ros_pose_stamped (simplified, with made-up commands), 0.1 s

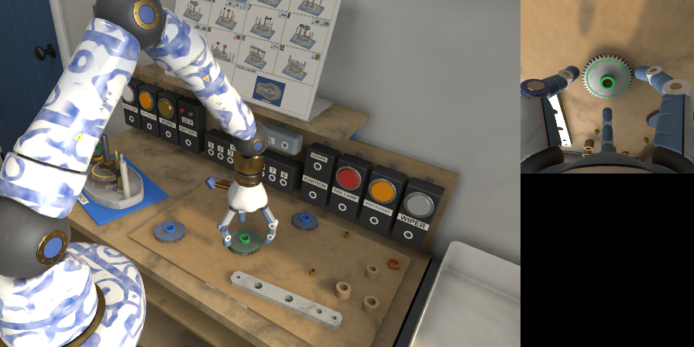R 486 -79 46, 0 0 -100, 96 -29 0, 89, tips 0 -53 147, 45 26 147, -46 27 146. Base. Camera -122 -467 685, 72 43 -55, 54 -84 7
pose: {position: {x: 0.4862, y: -0.0792, z: 0.0465}, orientation: {x: 0.803, y: 0.596, z: 0.000, w: 0.001}}
gripper: {position: 0.0895}
thumb: {thumb_x: 0.0000, thumb_y: -0.0528, thumb_z: 0.1466}
index: {index_x: 0.0455, index_y: 0.0263, index_z: 0.1465}
middle: {middle_x: -0.0458, middle_y: 0.0265, middle_z: 0.1464}
base: {forward: 0.0000, left: 0.0000, turn_left: 0.000}

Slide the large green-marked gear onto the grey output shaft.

pose: {position: {x: 0.4865, y: -0.0786, z: 0.0309}, orientation: {x: 0.803, y: 0.596, z: 0.000, w: 0.001}}
gripper: {position: 0.0900}
thumb: {thumb_x: 0.0000, thumb_y: -0.0530, thumb_z: 0.1467}
index: {index_x: 0.0451, index_y: 0.0260, index_z: 0.1465}
middle: {middle_x: -0.0461, middle_y: 0.0268, middle_z: 0.1464}
base: {forward: 0.0000, left: -0.0002, turn_left: 0.000}
